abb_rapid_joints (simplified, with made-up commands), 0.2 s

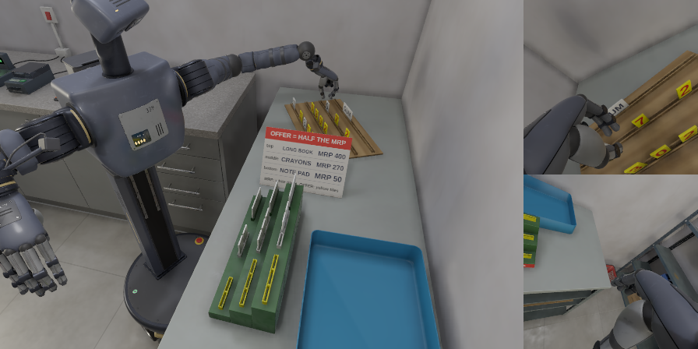R joints 115 94 -80 137 85 -92 52, 369 -360 1155, 0 0 -100, 98 -17 0, 96, tips 15 -12 123, 21 106 124, 4 106 125, -13 107 122, -28 104 102. L joints 119 123 -101 85 66 -65 13, 240 787 994, 1 0 -100, -65 -76 -1, 16, tips 15 -31 125, 24 -62 126, 7 -62 125, -10 -40 66, -22 -39 60. Torso joints 712. Base. Camera 884 -344 1641, -51 55 -66, 74 67 -1
T_ROB_R: MoveAbsJ [114.5,93.7,-79.6,137.3,84.9,-92.5,51.7], v10, fine, tool0;
T_ROB_R: g_MoveTo 96.0;
T_ROB_R: Set_thumb [15.0,-12.0,123.1];
T_ROB_R: Set_index [21.1,105.6,124.2];
T_ROB_R: Set_middle [4.0,106.3,125.3];
T_ROB_R: Set_ring [-12.5,106.7,121.6];
T_ROB_R: Set_little [-28.1,104.4,102.2];
T_ROB_L: MoveAbsJ [118.8,122.7,-101.3,84.8,65.9,-64.6,12.8], v10, fine, tool0;
T_ROB_L: g_MoveTo 15.7;
T_ROB_L: Set_thumb [14.7,-31.4,124.9];
T_ROB_L: Set_index [23.8,-62.1,125.9];
T_ROB_L: Set_middle [6.7,-62.1,125.5];
T_ROB_L: Set_ring [-9.8,-40.2,66.1];
T_ROB_L: Set_little [-21.7,-38.7,59.8];
Set_torso [712.2];
Set_base [0.0,0.0,0.0];

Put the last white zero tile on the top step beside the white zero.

T_ROB_R: Set_thumb [14.9,-12.0,123.1];
T_ROB_L: MoveAbsJ [119.6,119.9,-103.2,72.2,69.3,-59.7,4.6], v300, fine, tool0;
T_ROB_L: g_MoveTo 15.9;
T_ROB_L: Set_thumb [14.7,-31.2,125.0];
T_ROB_L: Set_index [23.7,-62.2,125.9];
T_ROB_L: Set_middle [6.7,-62.8,125.5];
T_ROB_L: Set_little [-21.5,-38.6,59.8];
